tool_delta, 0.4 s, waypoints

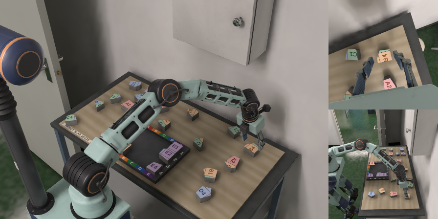R 339 1191 1170, 19 96 19, 70 0 -71, 71. Base. Camera 2094, -2 65 76, 100 3 0

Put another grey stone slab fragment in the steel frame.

R493499526
